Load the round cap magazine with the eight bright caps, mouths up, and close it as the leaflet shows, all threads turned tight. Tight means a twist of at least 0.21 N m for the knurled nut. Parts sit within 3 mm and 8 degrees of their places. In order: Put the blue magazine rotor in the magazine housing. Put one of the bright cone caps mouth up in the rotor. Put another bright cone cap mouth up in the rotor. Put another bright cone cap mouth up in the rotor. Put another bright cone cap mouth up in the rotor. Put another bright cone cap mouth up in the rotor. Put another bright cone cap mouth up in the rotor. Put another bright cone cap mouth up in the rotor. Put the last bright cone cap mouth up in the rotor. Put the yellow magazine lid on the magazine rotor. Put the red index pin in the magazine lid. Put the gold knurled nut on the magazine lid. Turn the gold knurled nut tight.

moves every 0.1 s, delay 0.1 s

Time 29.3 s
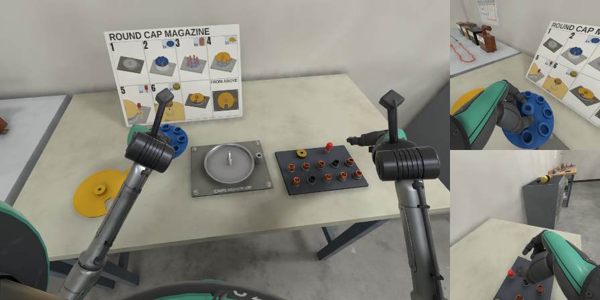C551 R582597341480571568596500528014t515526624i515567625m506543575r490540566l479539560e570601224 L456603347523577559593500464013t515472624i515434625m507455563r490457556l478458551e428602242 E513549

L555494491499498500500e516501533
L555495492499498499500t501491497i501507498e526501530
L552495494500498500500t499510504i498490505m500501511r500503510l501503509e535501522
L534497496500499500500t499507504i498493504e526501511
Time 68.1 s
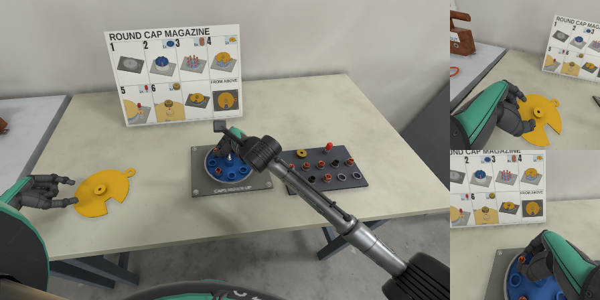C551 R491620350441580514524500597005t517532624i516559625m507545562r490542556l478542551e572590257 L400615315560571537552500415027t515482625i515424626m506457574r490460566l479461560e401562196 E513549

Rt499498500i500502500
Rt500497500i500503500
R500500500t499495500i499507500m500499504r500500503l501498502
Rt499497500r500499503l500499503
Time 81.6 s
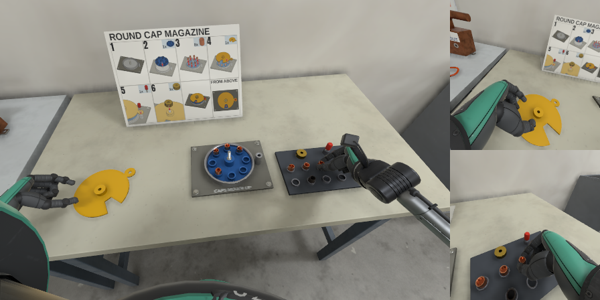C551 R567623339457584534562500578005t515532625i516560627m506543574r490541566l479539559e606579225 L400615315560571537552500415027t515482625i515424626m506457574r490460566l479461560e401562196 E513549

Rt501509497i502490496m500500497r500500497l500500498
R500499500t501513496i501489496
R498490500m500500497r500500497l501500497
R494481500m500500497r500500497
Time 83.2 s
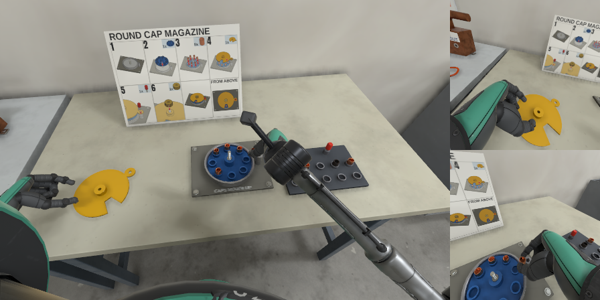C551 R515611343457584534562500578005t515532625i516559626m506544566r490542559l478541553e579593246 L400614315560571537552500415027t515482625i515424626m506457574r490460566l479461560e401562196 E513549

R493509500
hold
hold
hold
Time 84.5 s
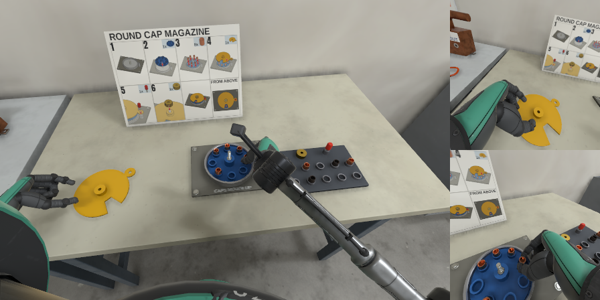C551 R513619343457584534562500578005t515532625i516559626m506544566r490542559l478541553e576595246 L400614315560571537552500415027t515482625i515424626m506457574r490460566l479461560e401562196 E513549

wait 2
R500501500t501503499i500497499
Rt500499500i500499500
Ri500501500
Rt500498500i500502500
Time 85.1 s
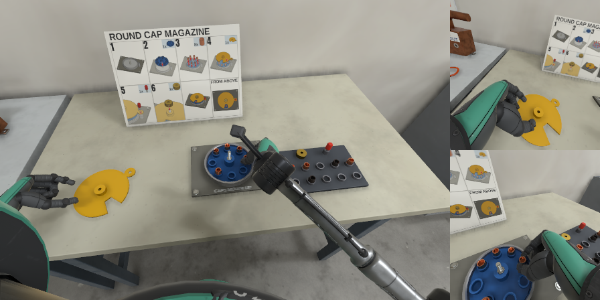C551 R512620343457584534562500578006t516531625i516559626m506544566r490542559l478541553e576595245 L400614315560571537552500415027t515482625i515424626m506457574r490460566l479461560e401562196 E513549

Rt500498500i500503500
Rt500497500i500503500
Rt500495500i499509499m500500502r500500502l500500502
Rt500497500m500499505r500500503l500500503
Ri499504500m500500505r500501504l501498505
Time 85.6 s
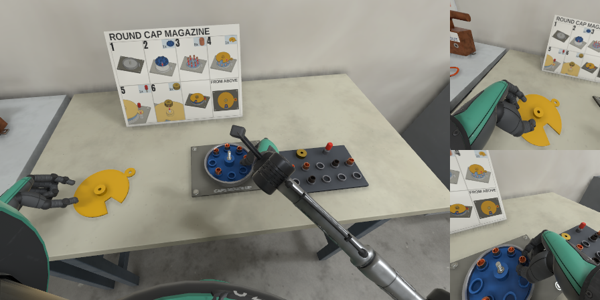C551 R512620343457584534562500578014t515526625i516566626m506544567r490542560l478541554e575595245 L400614315560571537552500415027t515482625i515424626m506457574r490460566l479461560e401562196 E513549

Rm500500505r500500502l501498503
R501494500m500500502r500500502l501499503
R503486500m500500502
R510481498500501500500m500500502r500500502e509496502
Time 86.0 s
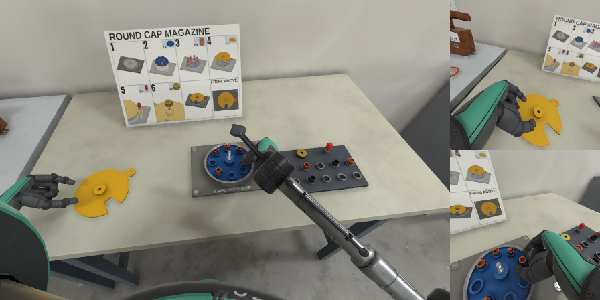C551 R513618343457584534562500578015t515526625i515568626m507543573r490542563l479539559e576595245 L400614315560571537552500415027t515482625i515424626m506457574r490460566l479461560e401562196 E513549

R522481496501503501500r500499501e516495496
R534486494501504502500r500499501e523495487
R544492492502505502500e528494479
R549496491502506503500r500499501e530492474
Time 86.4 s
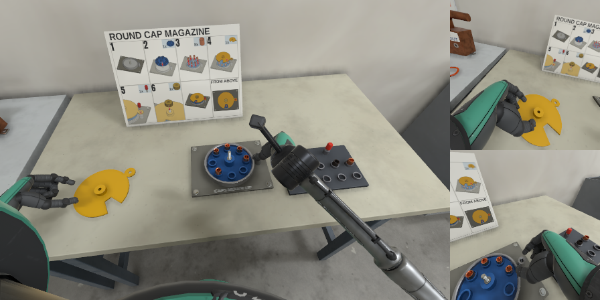C551 R524611341457582537566500575015t515526625i515568626m507543574r490541565l479539559e582593243 L400614315560571537552500415027t515482625i515424626m506457574r490460566l479461560e401562196 E513549

R551497490503506503500e530490471
R551498490503507503500e529488471
R550499490503507502500e528485471
R550498491503506502500
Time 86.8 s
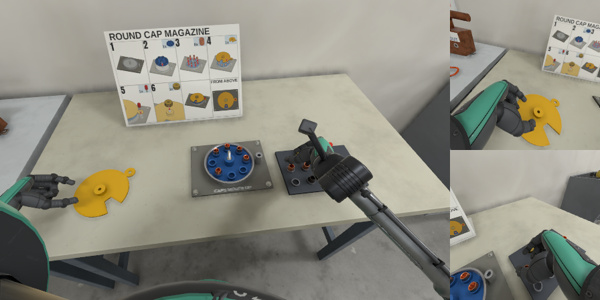C551 R545610338458579545573500568015t515526625i515568626m507543574r490540566l479539559e595589231 L400614315560571537552500415027t515482625i515424626m506457574r490460566l479461560e401562196 E513549

R551498491503506502500
R551498490503506502500
R551498490503506502500e523475474
R550498491503507502500e522473477
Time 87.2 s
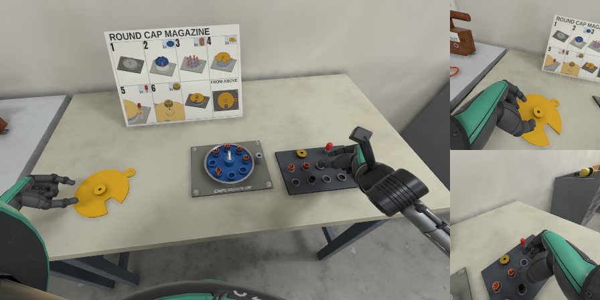C551 R567610334460575552579500562015t515526625i515568626m507543574r490540566l479539559e605581219 L400615315560571537552500415027t515482625i515424626m506457574r490460566l479461560e401562196 E513549

R550498491503507502500e519473478
R547501493503506502500
R541505497502505502500
R528510503502504501500
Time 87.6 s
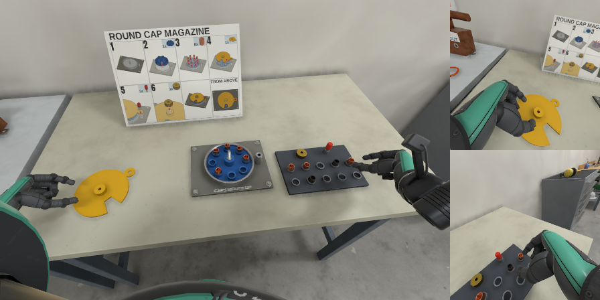C551 R588610331462572558584500554015t515526625i515568626m507543574r490540566l479539559e613569210 L400614315560571537552500415027t515482625i515424626m506457574r490460566l479461560e401562196 E513549

R512515510
R501514510500501500500
R498506506
R499501501
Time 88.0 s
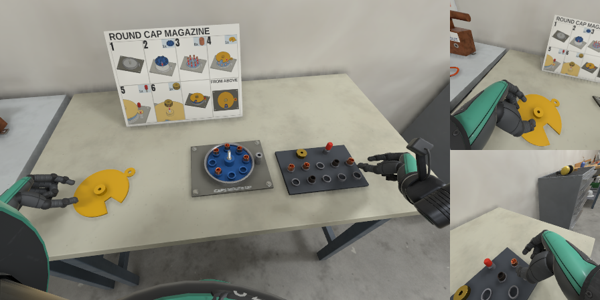C551 R592615334463571560585500552015t515526625i515568626m507543574r490540566l479539559e612571210 L400614315560571537552500415027t515482625i515424626m506457574r490460566l479461560e401562195 E513549

hold
hold
R499505505
R498511511
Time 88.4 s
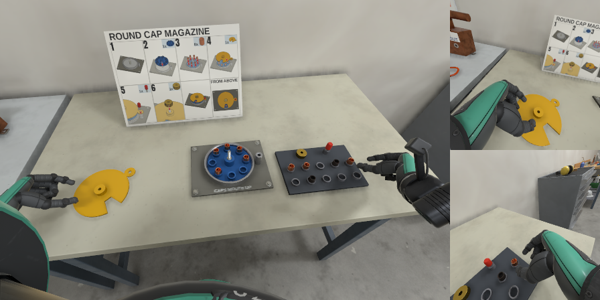C551 R592615334463571560585500552015t515526625i515568626m507543574r490540566l479539559e612572210 L400614315560571537552500415027t515482625i515424626m506457574r490460566l479461560e401562196 E513549

R496514514
R494515514
R494513512
R495510509
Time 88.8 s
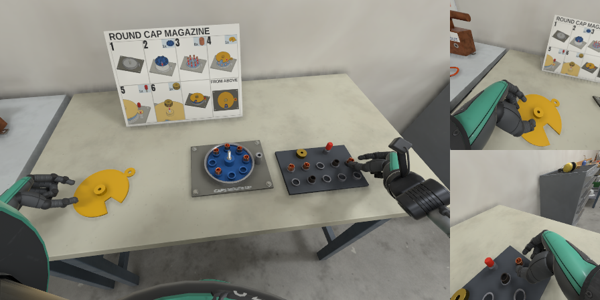C551 R590621340463571560585500552015t515526625i515568626m507543574r490540566l479539559e608578215 L400614315560571537552500415027t515482625i515424626m506457574r490460566l479461560e401562196 E513549

hold
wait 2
R500500500
Rt500504500i500495500
Rt499506500i500493500
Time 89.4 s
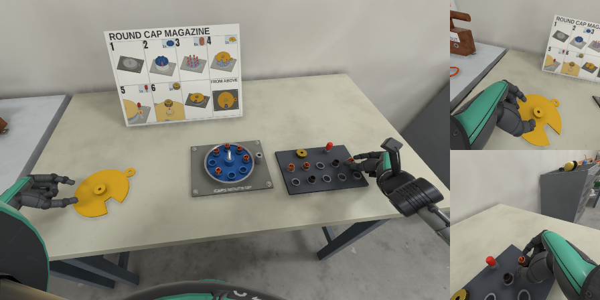C551 R589623342463571560585500552015t515526625i515568626m507543574r490540566l479539559e605581217 L400614315560571537552500415027t515482625i515424626m506457574r490460566l479461560e401562196 E513549

Ri501493500
Rt500505500i501492500
Rt500505500i501493500
Rt500501499i500495499
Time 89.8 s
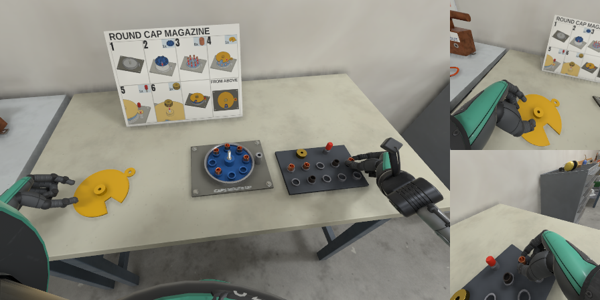C551 R589623342463571560585500552006t515531625i516560626m507543574r490540566l479539559e605581217 L400614315560571537552500415027t515482625i515424626m506457574r490460566l479461560e401562196 E513549

Rt501505498i501493497m500500499
Rt501510497i501490496m500500497r500500497l500500498
R500498500t502514496i502489496
R498490500m500500497r500500497l501500497
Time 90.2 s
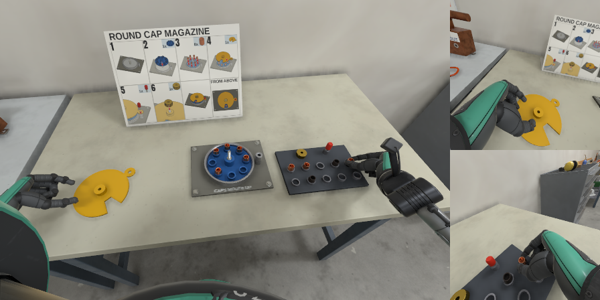C551 R589623342463571560585500552004t515531624i516558626m507543573r490540565l479539559e605581217 L400614315560571537552500415027t515482625i515424626m506457574r490460566l479461560e401562196 E513549

R494481499t501513496i502489496m500500497r500500497e506493501
R482479497m500500497l501500498e503497501
R470483496t501512497m500500497r500500497l500500498e496505502
R457489494e487513504
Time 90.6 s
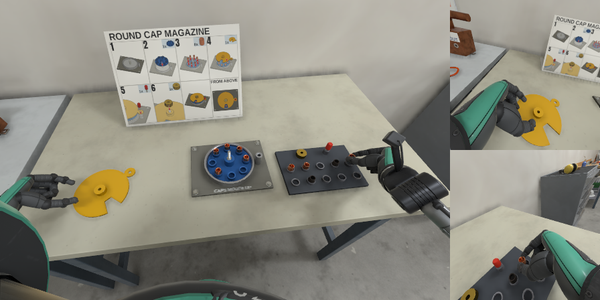C551 R586617341464571560585500552003t515533624i516558626m507544569r490540561l479539556e607579217 L400614315560571537552500415027t515482625i515424626m506457574r490460566l479461560e401562196 E513549

R450493493i502488496m500500497r500500497l500500498e481518505
R447496492e477521506
R446498492m500500497r500501498l500501498e475521508
R446497493e473520510
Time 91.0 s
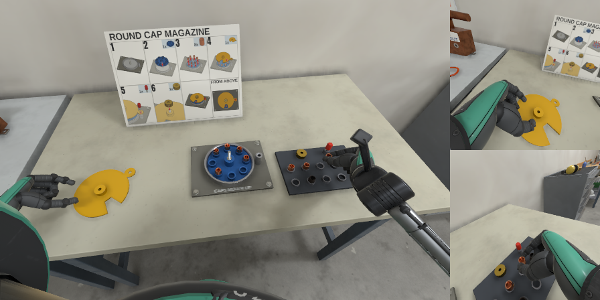C551 R566613338464571560586500552004t514532624i516558626m507544566r491540558l479539553e599586219 L400615315560571537552500415027t515482625i515424626m506457574r490460566l479461560e401562196 E513549

R446497493m500501498r499501499e470520510
R446497492e468519510
R446497492m500501498r499501499l500501499e467517511
R446497492e466514512
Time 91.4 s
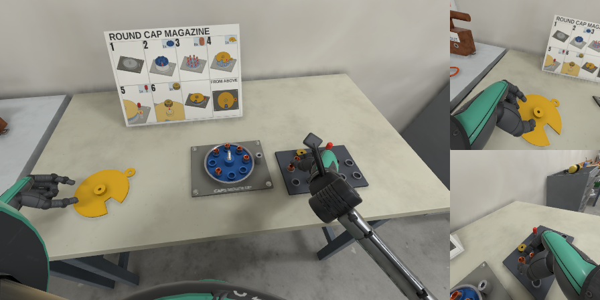C551 R543612335464571560586500552004t514532624i516558626m507545564r490541557l479540552e587595223 L400614315560571537552500415027t515482625i515424626m506457574r490460566l479461560e401562196 E513549

R446497493e465512512
R447497493e464511512
R448498492e464509511
R453500493e468506509
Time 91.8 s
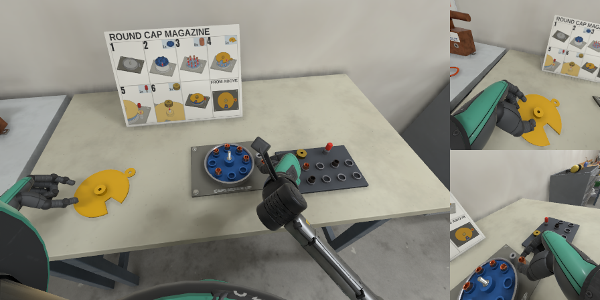C551 R520611332464571561586500552004t514532624i516558626m507545562r490542556l478541551e572600229 L400615315560571537552500415027t515482625i515424626m506457574r490460566l479461560e401562196 E513549

R461503494t502513496r500501499e473503507
R473509496
R484513497
R493509499
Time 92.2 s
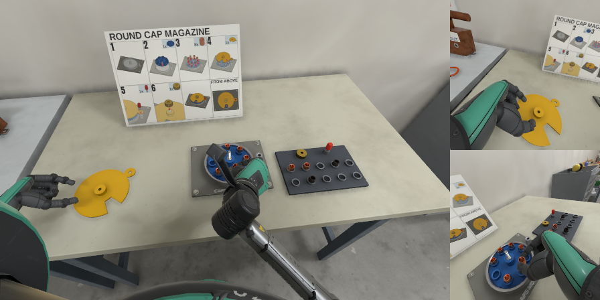C551 R504612329464571561586499552004t515533624i516558626m507545562r490542556l478541551e560602231 L400615315560571537552500415027t515482625i515424626m506457574r490460566l479461560e401562196 E513549

hold
hold
R501500500
hold
hold
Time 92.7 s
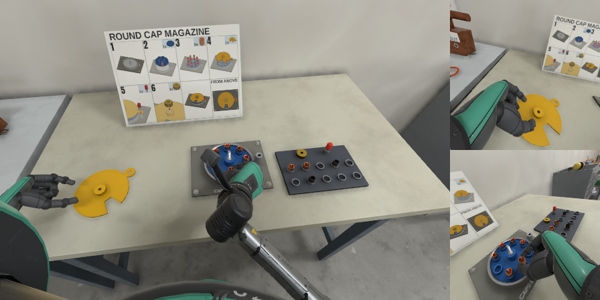C551 R502614329463571561585500552004t515533624i516558626m507545562r490543556l478541551e559602231 L400614315560571537552500415027t515482625i515424626m506457574r490460566l479461560e401562196 E513549

R500503500
R501506500
R501507500
R500506500
R500506500
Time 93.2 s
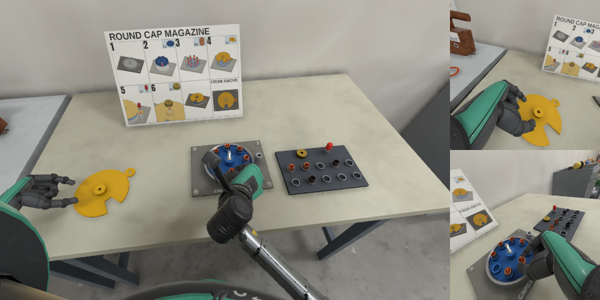C551 R502616329463571560585500552004t515533624i516558626m507545562r490543556l478541551e559602231 L400614315560571537552500415027t515482625i515424626m506457574r490460566l479461560e401562196 E513549

R500506500
R500506500
R500505500
hold
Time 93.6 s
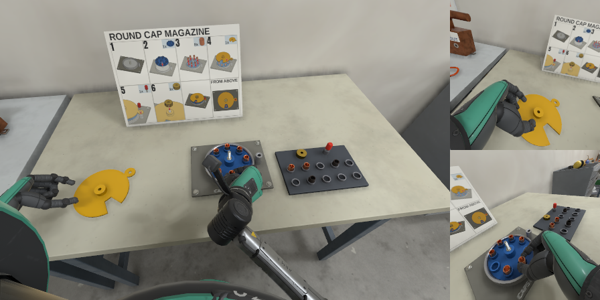C551 R502619329463571560585500552004t515533624i516558626m507545562r490543556l478541551e559602230 L400614315560571537552500415027t515482625i515424626m506457574r490460566l479461560e401562196 E513549

hold
hold
Rt501506498i500494498
Rt499500500i500499500
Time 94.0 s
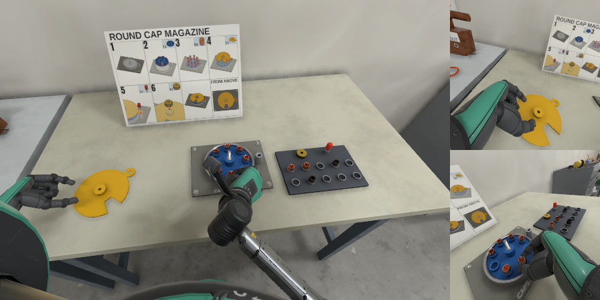C551 R502620329463571560585500552004t515533624i516558626m507545562r490543556l478541551e559603230 L400614315560571537552500415027t515482625i515424626m506457574r490460566l479461560e401562196 E513549

Rt500499500i500501500
Rt500499500i500502500
Rt500498500i500502500
Rt500497500i500503500
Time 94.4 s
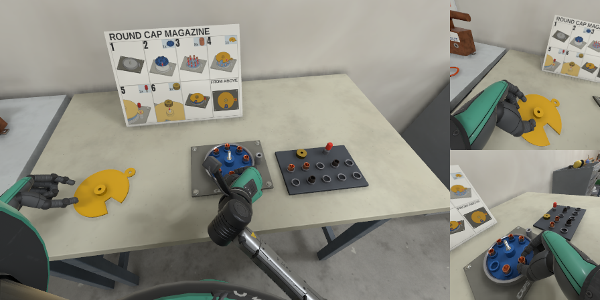C551 R502620329463571560585500552007t515531625i516560626m507545562r490543556l478541551e559603230 L400614315560571537552500415027t515482625i515424626m506457574r490460566l479461560e401562196 E513549

Rt500494500i499507500m500499504r500500503l500499502
Rt500496500r500499503l501498505
Rt500498500m500499508r500498507
Rm499500505r500499504l500499502
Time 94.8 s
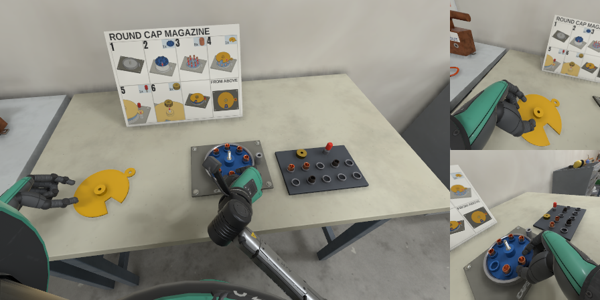C551 R502620329463571560585500552015t515526625i515567626m507544566r490542559l478540554e559603230 L400614315560571537552500415027t515482625i515424626m506457574r490460566l479461560e401562196 E513549

Ri500500499l500500502
Rm500500502r500500502
R501495500t500501500m500500502
R503486500m500500502r500500502l501500502
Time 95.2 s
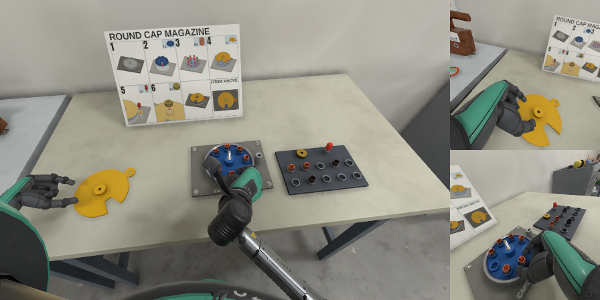C551 R502620329463571560585500552015t515526625i515567625m506544571r490541563l478539557e559603230 L400614315560571537552500415027t515482625i515424626m506457574r490460566l479461560e401562196 E513549

R510481500500499500500m500500502r500500502e509499502
R522481499500497500500m500500502l500500502e521497499
R536485499500496500500m500500502l500500501e533495493
R546491499500495501500r500499501e542491487
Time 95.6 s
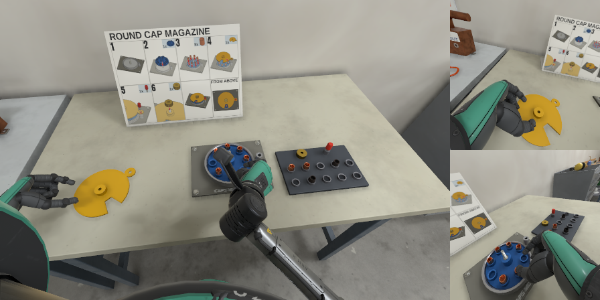C551 R508612329462571559584500554014t515527625i515568625m506543573r490541565l478539559e564602230 L400615315560571537552500415027t515482625i515424626m506457574r490460566l479461560e401562196 E513549

R552496499500494500500e548487483
R553497499500493500500e550482482
R553497499500494500500e550477482
R553497499500494500500e548472481
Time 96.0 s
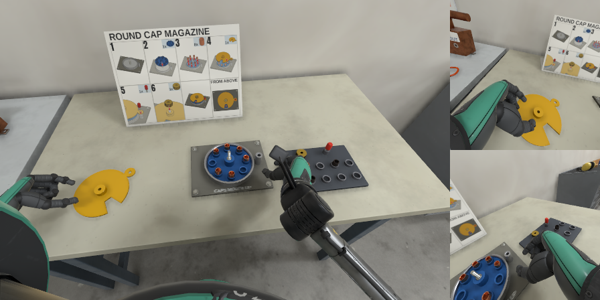C551 R530610328456571556579500562014t515527625i515568625m506543574r490540566l479539559e583597223 L400614315560571537552500415027t515482625i515424626m506457574r490460566l479461560e401562196 E513549

R553497499500494500500e547467481
R552497499500494500500e544462482
R549499500500494500500e538462485
R543503503500494500500e529466489
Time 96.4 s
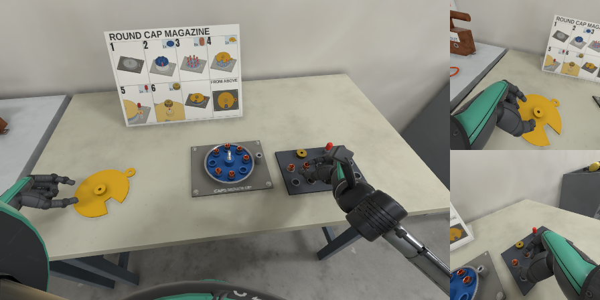C551 R552610327451571551573500568014t515527625i515568625m506543574r490540566l479539559e603583216 L400615315560571537552500415027t515482625i515424626m506457574r490460566l479461560e401562196 E513549

R529509507500496500500
R510513511500498500500
R498513510
hold
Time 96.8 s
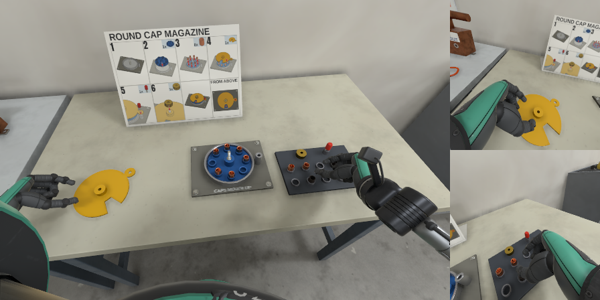C551 R561614331448571548569501572014t515527625i515568625m506543574r490540566l479539559e610575214 L400614315560571537552500415027t515482625i515424626m506457574r490460566l479461560e401562196 E513549

hold
R500500499
hold
R499503503
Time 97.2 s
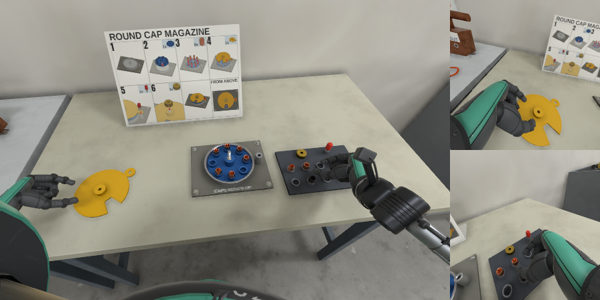C551 R561615331449571549569500572014t515527625i515568625m506543574r490540566l479539559e609577215 L400614315560571537552500415027t515482625i515424626m506457574r490460566l479461560e401562196 E513549

R497507508
R494511511
R492514512
R492514511
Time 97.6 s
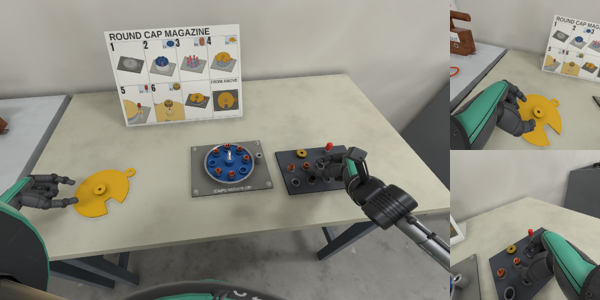C551 R559619335449571549569501572014t515527625i515568625m506543574r490540566l479539559e606579217 L400615315560571537552500415027t515482625i515424626m506457574r490460566l479461560e401562196 E513549

R493512508
R495507505
hold
hold
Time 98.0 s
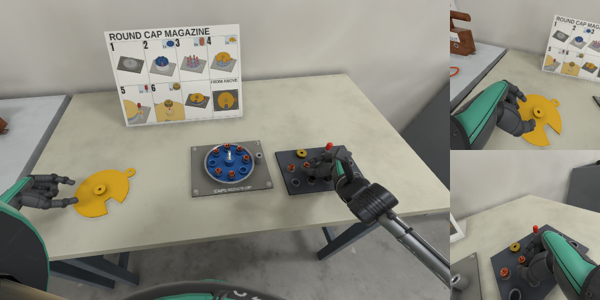C551 R556623338449571549569500572014t515527625i515568625m506543574r490540566l479539559e602584220 L400615315560571537552500415027t515482625i515424626m506457574r490460566l479461560e401562196 E513549

R500500500
hold
Rt500505500i500496500
hold
Rt500505500i500496500
Rt500505500i500496500
Rt500505500i500496500
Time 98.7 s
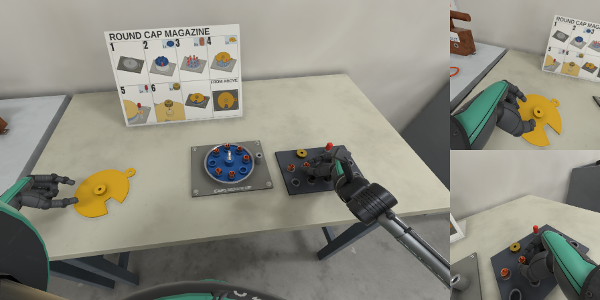C551 R556623338449571549569500572008t515531625i515564625m506543574r490540566l479539559e602584220 L400615315560571537552500415027t515482625i515424626m506457574r490460566l479461560e401562196 E513549

Rt500505500i500496500
Rt500502499i500498499
Rt501506498i501494498m500500499r500501499l500500499
Rt501511496i502490497m500500497r500500497l501500497
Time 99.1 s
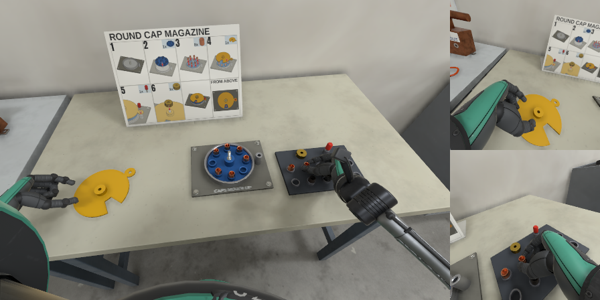C551 R556623338449571549569500572004t515534625i515562626m506543574r490540566l479539559e602584220 L400615315560571537552500415027t515482625i515424626m506457574r490460566l479461560e401562196 E513549

Rt501512496i502490497
R499495500i501490497m500500497r500500497l501501497
R498487500m500500497r500500497
R492481499500499500500i501489497m500500497r500500497l500500498
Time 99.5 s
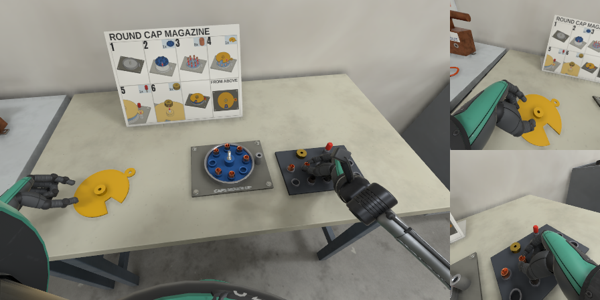C551 R556622338449571549569500572002t515535624i516561625m506544571r490540563l479539556e602584220 L400615315560571537552500415027t515482625i515424626m506457574r490460566l479461560e401562196 E513549

R482480499m500500497r500500497l500500498e500500507
R470483498500498500500e493506510
R460488497500497500500t502510497m500500497r500501497l500501498e485513511
R454492496500497500500e479517512
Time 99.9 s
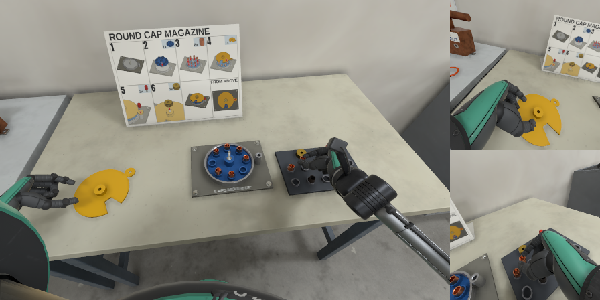C551 R549614337448571548568500573002t515536624i515561625m507544568r490540559l479540554e601585223 L400614315560571537552500415027t515482625i515424626m506457574r490460566l479461560e401562196 E513549

R451494496500497500500m500500497l500501498e475517513
R452495496500497500500m500500497r500501499e473516514
R453495496e473515513
R457497497500498500500
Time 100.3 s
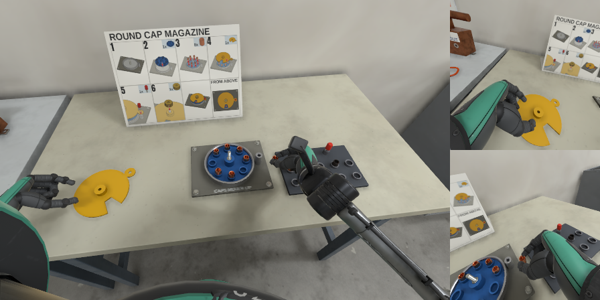C551 R529612335446571546565500576002t515535624i515561625m507544564r490541557l478541552e591592228 L400615315560571537552500415027t515482625i515424626m506457574r490460566l479461560e401562196 E513549

R462500497501497500500m500501499r499501499l500501499
R471505497
R482511498500499500500
R492511499
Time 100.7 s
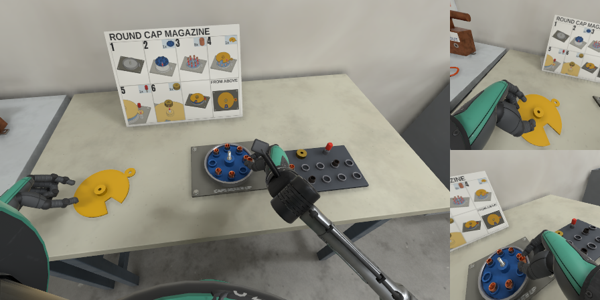C551 R512612334445571545562500578003t515535624i515561625m507545563r490542556l478542551e581597232 L400615315560571537552500415027t515482625i515424626m506457574r490460566l479461560e401562196 E513549

R497506500
hold
R500499500
hold
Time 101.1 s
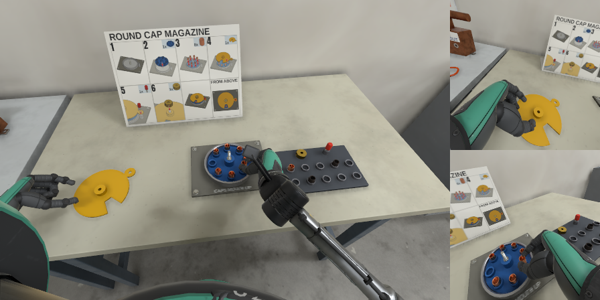C551 R510615334445571544562500578003t515535624i515561625m507545563r490542556l478542551e579597232 L400615315560571537552500415027t515482625i515424626m506457574r490460566l479461560e401562196 E513549

R500501499
R499504498
R499506498
R500507499
